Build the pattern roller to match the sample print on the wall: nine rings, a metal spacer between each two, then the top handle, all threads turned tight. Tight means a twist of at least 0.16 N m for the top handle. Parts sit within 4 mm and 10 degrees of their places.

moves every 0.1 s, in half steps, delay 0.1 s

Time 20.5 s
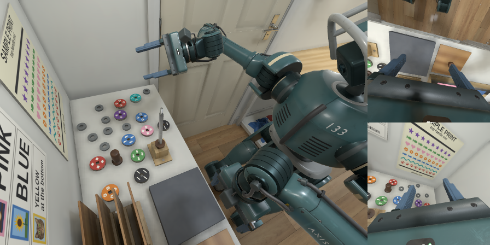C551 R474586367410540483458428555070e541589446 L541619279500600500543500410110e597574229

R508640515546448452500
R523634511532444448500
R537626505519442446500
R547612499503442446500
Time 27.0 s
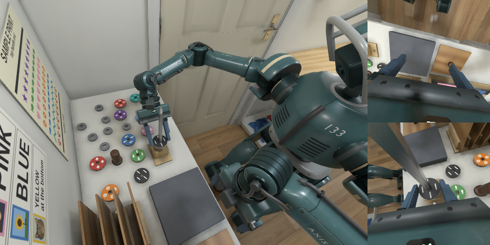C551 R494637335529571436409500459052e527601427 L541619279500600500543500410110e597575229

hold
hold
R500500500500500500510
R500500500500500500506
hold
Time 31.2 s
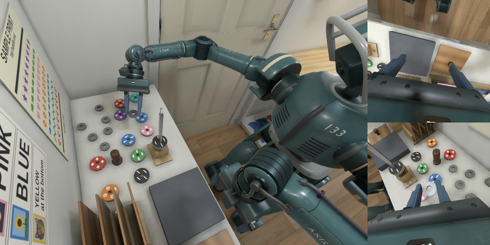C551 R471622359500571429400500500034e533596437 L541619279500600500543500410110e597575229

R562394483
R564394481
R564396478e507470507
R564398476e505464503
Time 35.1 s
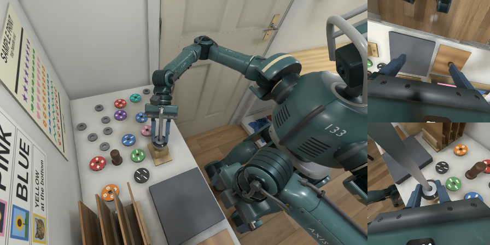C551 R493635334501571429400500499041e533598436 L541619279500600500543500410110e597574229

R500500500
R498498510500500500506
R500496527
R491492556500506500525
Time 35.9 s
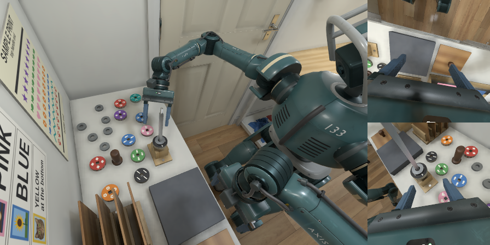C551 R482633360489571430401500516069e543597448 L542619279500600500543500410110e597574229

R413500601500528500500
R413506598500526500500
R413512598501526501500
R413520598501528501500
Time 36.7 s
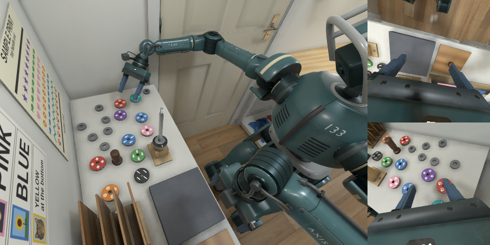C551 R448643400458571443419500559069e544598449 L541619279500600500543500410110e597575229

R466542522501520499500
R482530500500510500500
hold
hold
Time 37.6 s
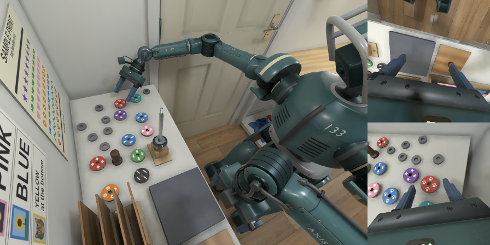C551 R444649400455571445423500564069e541600446 L542619279500600500543500410110e597575229

R486532481
R488530484
R492520491
R497512497501500501474
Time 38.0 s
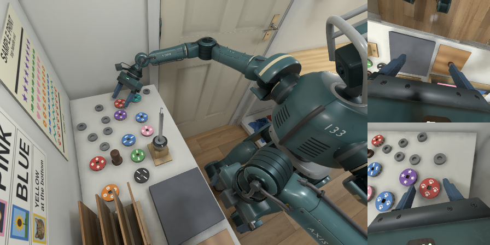C551 R442655397455571445423500564069e538603443 L541619279500600500543500410110e597575229

hold
hold
hold
hold
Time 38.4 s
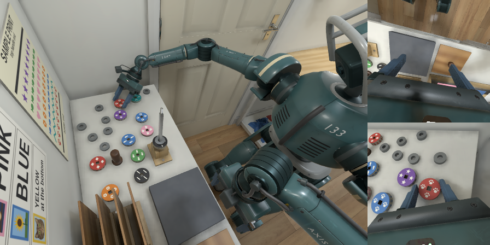C551 R442656396455571446423499564052e538603443 L541619279500600500543500410110e597575229

hold
R500490500
R501474499
R509452486
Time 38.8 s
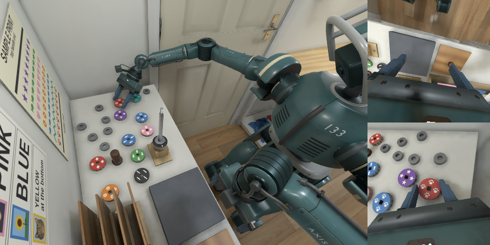C551 R442653396455571446423499564052e538602443 L541619279500600500543500410110e597575229

R522430465
R536416447501498499500
R547414435
R554418431
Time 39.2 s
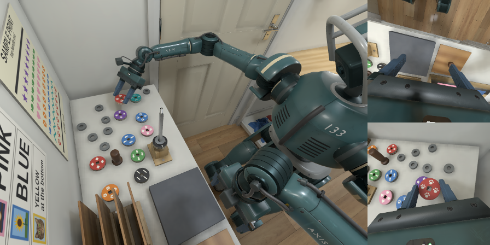C551 R450635384455571446423499563052e541597447 L541619279500600500543500410110e597575229

R561422433
R568422435499498499500
R573424438
R577428442500498500500
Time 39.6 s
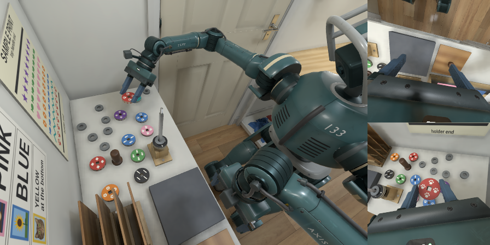C551 R465618370456571445422500563052e544593449 L541619279500600500543500410110e597575229

R581428444
R584430447
R585430451499498499500e500480497
R588430454e496478496
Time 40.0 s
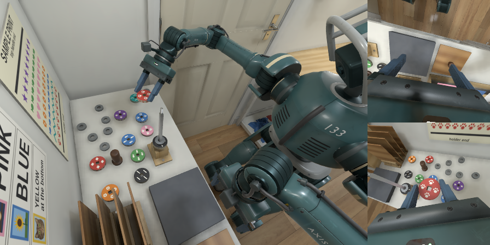C551 R481605361456570445422500562052e545590450 L541619279500600500543500410110e597575229

R588430454501498499500e488474487
R585434454e481476482
R575438455500496500500e478474475
R551454461
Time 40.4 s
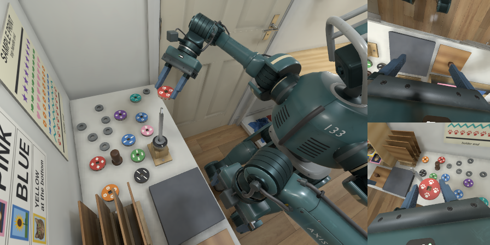C551 R498591351457571444421499561052e541584446 L542619279500600500543500410110e597575229

R521474466
R502490475
hold
hold
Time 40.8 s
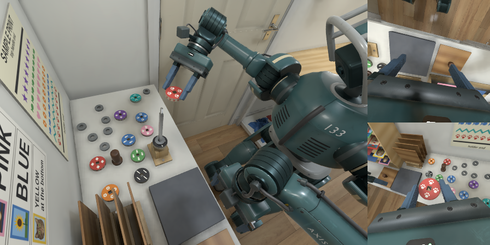C551 R501587346457571444420500560052e538582442 L541619279500600500543500410110e597575229

R499500501
hold
hold
R486502481
R471502461
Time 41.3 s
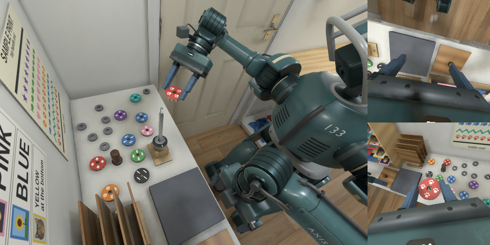C551 R499587343457571444420500560052e537582441 L542619280500600500543500410110e597575229

R463506450
R465506451
R474508464
R486510481
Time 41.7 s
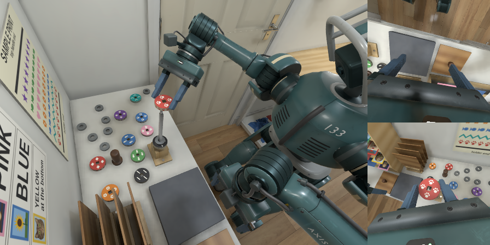C551 R492589335457571444420500560052e531581432 L541619279500600500543500410110e597575229

R495518494
R500530500
R500550500
R500568500
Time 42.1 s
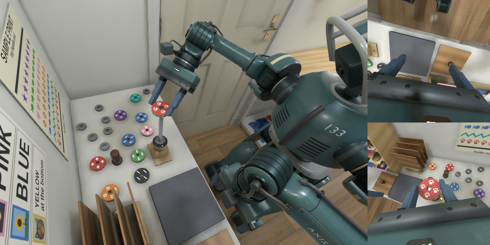C551 R492595334457571444420500560052e531583433 L542619279500600500543500410110e597575229

R500586500
R501594501
R500600500e510524518
R500598500e506524510
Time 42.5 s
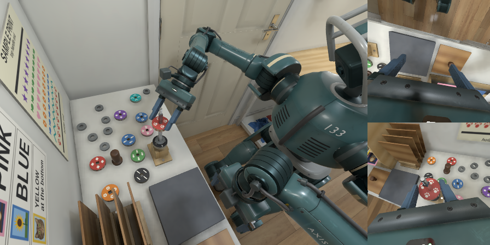C551 R492615334457571444420500560052e532590437 L541619279500600500543500410110e597575229

R500588500e504526507
R500578503
R500554503
R501530501
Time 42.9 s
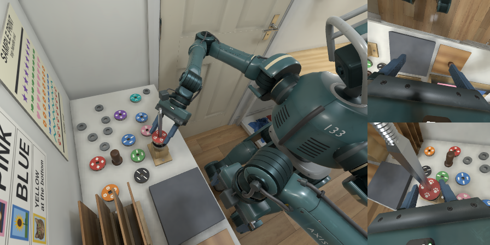C551 R492632334457571443420500560052e533595438 L541619279500600500543500410110e597575229

R500512500
R500506500
hold
hold
R500500500500500500500
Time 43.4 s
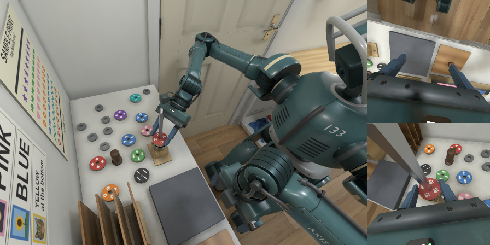C551 R492632334457570443420500560052e534595438 L542619279500600500543500410110e597575229

hold
hold
hold
R499500499500500500510
R499500499500500500506
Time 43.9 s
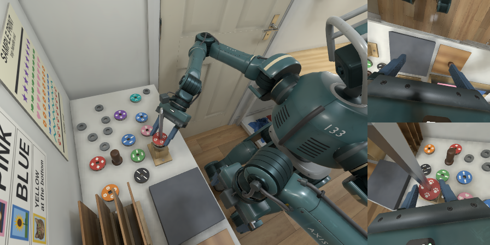C551 R492632334457570443420500560054e534595438 L542619279500600500543500410110e597575229

hold
hold
R502500506501500499507
R513500518
R519496537
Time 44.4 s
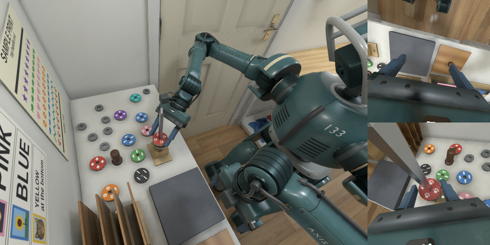C551 R493632335458571443420500560065e535595439 L541619279500600500543500410110e597575229

R518492556
R504486571500500500486
R471482579
R438482578
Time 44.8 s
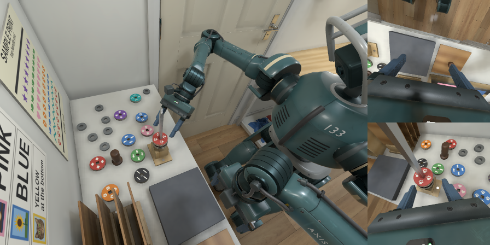C551 R495630348457571444420500560057e545594450 L542619280500600500543500410110e597575229

R413488574
R402496565500498500500
R396504557
R392510550500498500500
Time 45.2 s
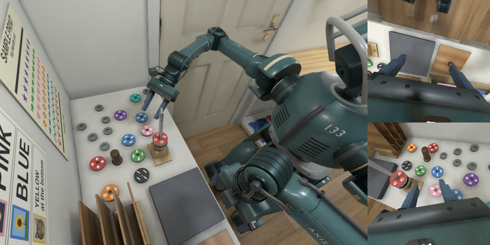C551 R476628363458571443420500560051e546594451 L542619279500600500543500410110e597575229

R392520544500498500500
R394528540e458504462
R394538537500498500500
R402546531
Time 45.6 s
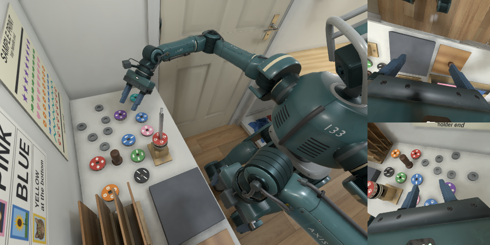C551 R453633373459571443419501559051e537596443 L541619279500600500543500410110e597575229

R412560521501498501500
R429562510500498503500
R455550497
R479534492
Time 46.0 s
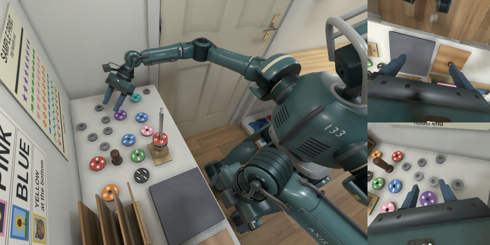C551 R436644377460571442418501557051e529601431 L541619279500600500543500410110e597575229

R493516493501500501500
hold
hold
hold
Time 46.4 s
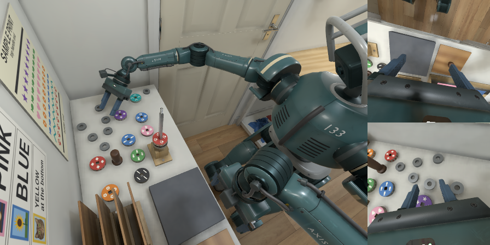C551 R435647376459571442418500557051e528602429 L541619279500600500543500410110e597575229

R495510491
R488522484
R486532478
R488532481
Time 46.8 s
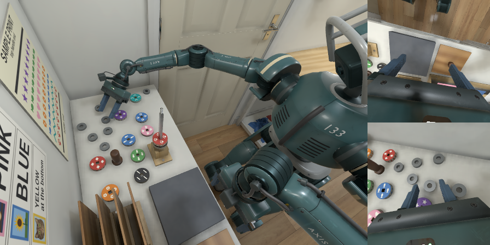C551 R432652372459571442418500557051e526604425 L541619279500600500543500410110e597575229

R492528488
R495518494500500500474
R497508497
hold
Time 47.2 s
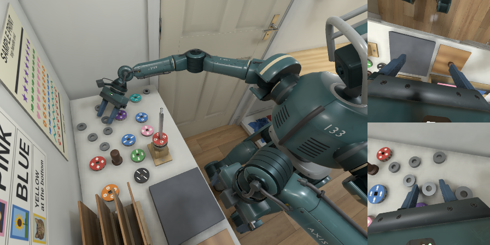C551 R431655371460571442418500557038e525606422 L541619279500600500543500410110e597575229

hold
hold
hold
R501498501
R503482500
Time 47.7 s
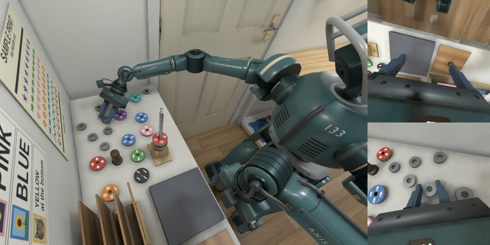C551 R432655371459571442418500557034e525606422 L541619279500600500543500410110e597575229

R509458498
R533430489
R561412484
R579404478
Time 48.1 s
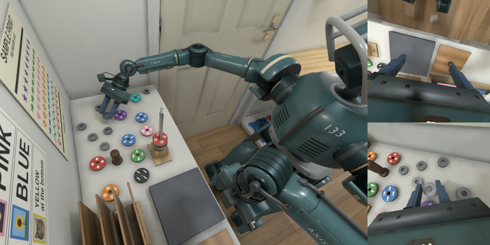C551 R440640369459570442418499557034e529600431 L541619279500600500543500410110e597575229

R589406474501498499500
R592408472
R595408472
R597410471
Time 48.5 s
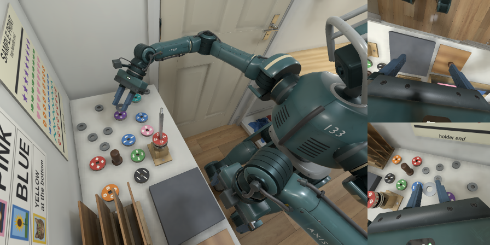C551 R460620363459571442418499557034e537593442 L541619279500600500543500410110e597575229

R598410469
R597410468e519476518
R598412466e513474512
R600416465501500499500e504476502
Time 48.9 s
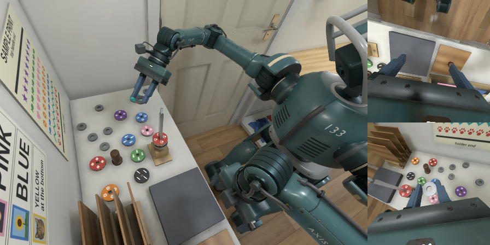C551 R481602356459570442418500557034e541588447 L541619280500600500543500410110e596574229

R600420462e498474494
R592430459
R575444455
R540468457
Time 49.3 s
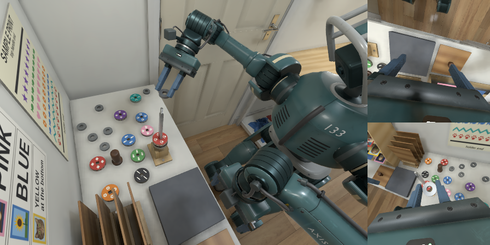C551 R498589348460571442418500557034e540582444 L542619279500600500543500410110e597575229

R508486464
R496496480
hold
hold
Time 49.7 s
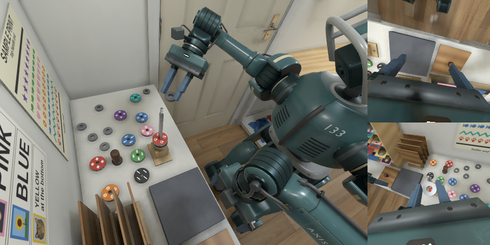C551 R499587343460571442418500557034e536580440 L541619279500600500543500410110e597575229

R488500487
R479502470
R474504462
R475502466
